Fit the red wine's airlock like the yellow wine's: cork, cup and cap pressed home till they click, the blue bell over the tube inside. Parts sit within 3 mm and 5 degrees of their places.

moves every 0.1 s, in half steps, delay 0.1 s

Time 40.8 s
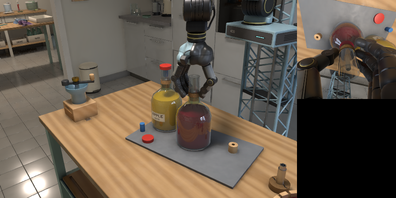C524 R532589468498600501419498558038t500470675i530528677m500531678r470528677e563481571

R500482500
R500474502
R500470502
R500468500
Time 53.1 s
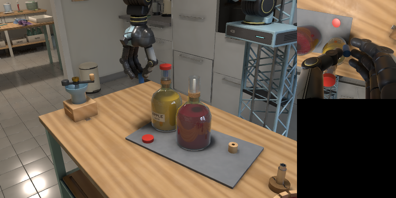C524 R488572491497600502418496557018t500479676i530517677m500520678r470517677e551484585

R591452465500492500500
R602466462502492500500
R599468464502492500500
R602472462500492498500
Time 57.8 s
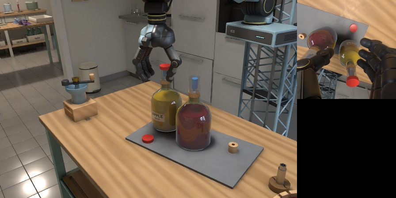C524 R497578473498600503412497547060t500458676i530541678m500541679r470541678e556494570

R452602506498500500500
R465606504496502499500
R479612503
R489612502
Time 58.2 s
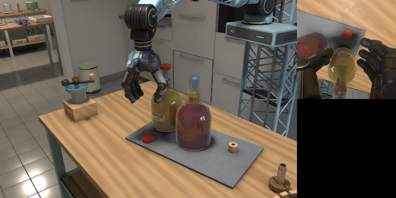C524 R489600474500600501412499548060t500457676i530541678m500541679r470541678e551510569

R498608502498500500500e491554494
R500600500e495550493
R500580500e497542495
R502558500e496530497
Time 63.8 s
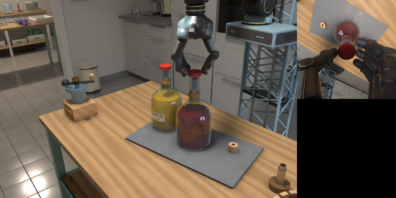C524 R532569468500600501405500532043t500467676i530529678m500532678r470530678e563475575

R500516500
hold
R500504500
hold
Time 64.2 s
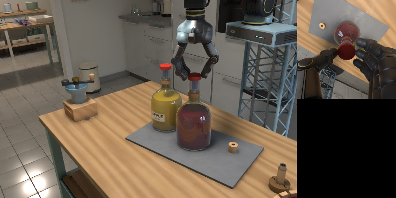C524 R532572468500600501405500532043t500467676i530529678m500532678r470530678e563476575

hold
Rt500503500
Rt500501500m500499500
Rt500499500m500501500
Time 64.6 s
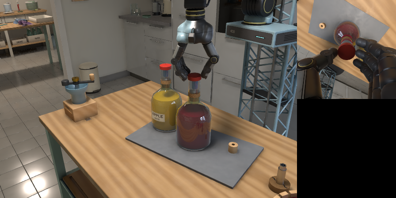C524 R532572468500600500405500532043t500467676i530529678m500532678r470530678e563476575

Ri500501500r500501500
Rt500499500i500502500m500501500r500502500
Rt500498500m500501500
Rt500496500i500506500m500503500r500505500
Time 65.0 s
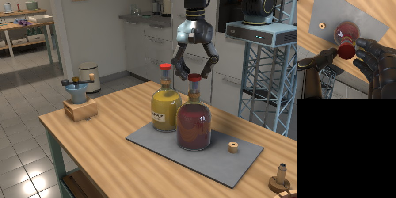C524 R532572468500600500405500532045t500466676i530531678m500534678r470531678e563476575

Rr500505500
hold
hold
hold
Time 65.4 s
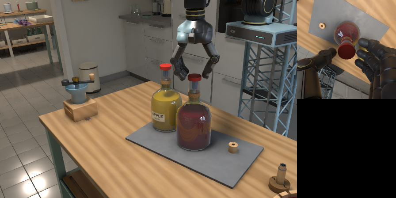C524 R532572468500600500405500532051t500462676i530536678m500536678r470536678e563476575

R502492502502500502500
R502484502t500502500i500498500m500498500r500499500
R502482500t500505500i500495500m500494500r500496500
R498490500
R498496500t500501500i500500501m500499500r500500501
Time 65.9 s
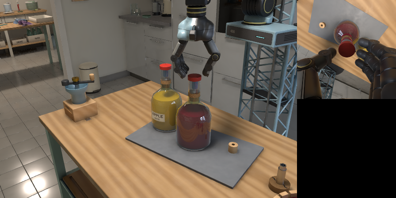C524 R533569468499600501405499532046t500464676i530533678m500533678r470534678e564475575

Rt500503499i500499500m500498499r500499500
R500498500500500502500t500501500i500498500m500498500r500499500
Rt500505500i500494500m500495500r500495500
Rr500495500
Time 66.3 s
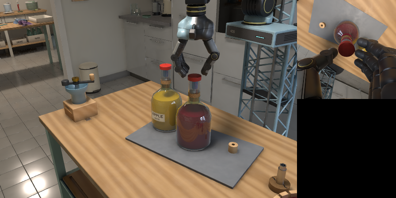C524 R532569468498600501405498532040t500467676i530531678m500530678r470533678e564474575

R500500502t500504500i500495500m500496500r500495500
Rt500501500i500499500m500499500r500499500
Rt500504499i500497499m500497499r500498499
Rt500499500i500499500m500499500r500499500
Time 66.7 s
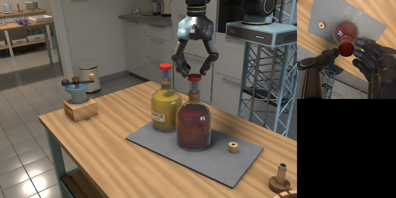C524 R532569468498600501405498532030t500472675i530525678m500525678r470527678e564474576

Rt500503500i500498500m500498500r500498500
Rt500503500i500498500m500499500
Rt500500501i500501500m500501500
Ri500501500m500501500
Rt500499500
R502504500
R502508500
R500510500
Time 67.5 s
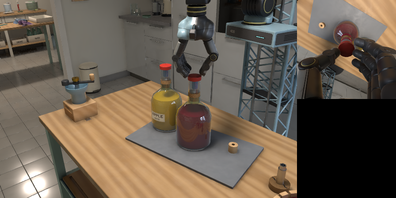C524 R532570468498600501405498532030t500472676i530526678m500526678r470526678e564475575

R500512502
R500514502
R500518500
R500522500m500500501
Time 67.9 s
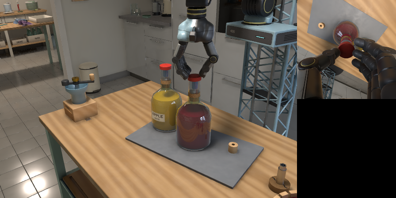C524 R532571468498600501405498532030t500472675i530526678m500525677r470526678e564475575

R502524500t500500501
Rt500501500i500499500m500502501r500499500
Rt500504499i500497499m500500501r500498499
Rt500507498i500496499m500498501r500496499
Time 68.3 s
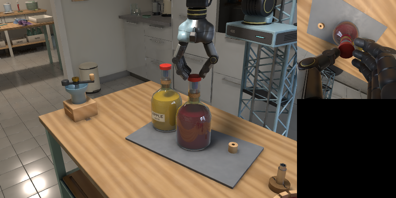C524 R532571468497600501405497532030t500473675i530525678m500526676r470525678e564475575

Rm500498501
R500518502r500498500
R500500502t500499500i500505501m500503502r500505501
R500474502t500488501i500516501m500512502r500516501e508486503
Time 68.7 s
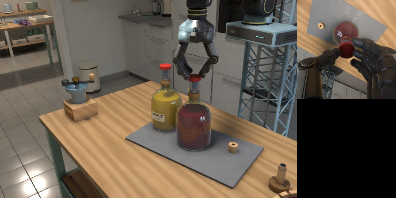C524 R532571468498600501405497532029t500474675i530523677m500526677r470523677e564475575

R503444507498500500500t500479501i500522501m500518501r500522501
R510420516494500501500t500480501i500519500m500516500r500518500
R519422532485500504500
R527432545479500507500
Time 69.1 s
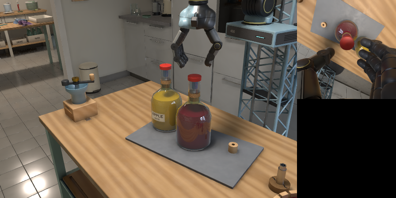C524 R534557471496600496405498532066t500455676i530544678m500544678r470544678e566465583

R537438559474500508500
R542448566474500508500e542398613
R541458568474500508500e551408608
R537466559479500505500e548430589
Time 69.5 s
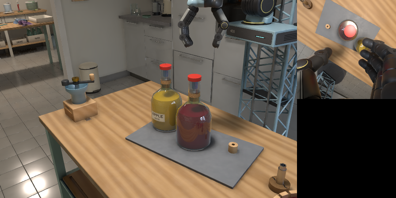C524 R543546484489597477405497532069t500453676i530546678m500545678r470545678e575444606

R527476545488500502500
R512488522494500501500
hold
hold
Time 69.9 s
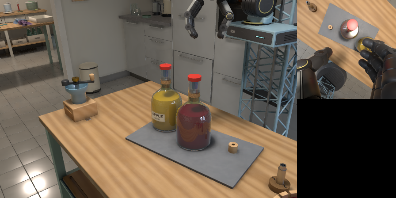C524 R547543490487595471405497532069t500453676i530546678m500545678r470545678e580437614

hold
hold
hold
R500500500
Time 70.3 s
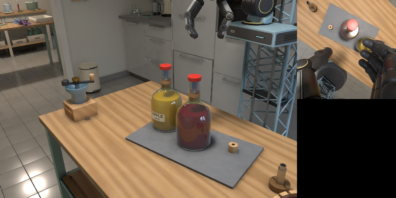C524 R546543490488595471405498532069t500453676i530546678m500545678r470545678e580437614

hold
hold
hold
hold
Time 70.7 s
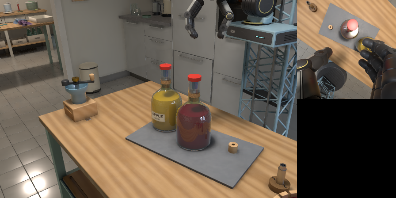C524 R546543490488595471405498532069t500453676i530546678m500545678r470545678e580437614

hold
hold
hold
hold
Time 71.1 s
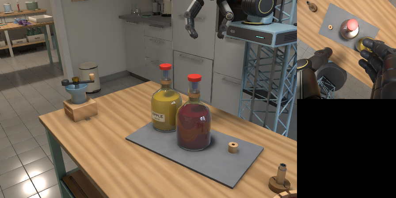C524 R546543490488595471405498532069t500453676i530546678m500545678r470545678e580437614

done
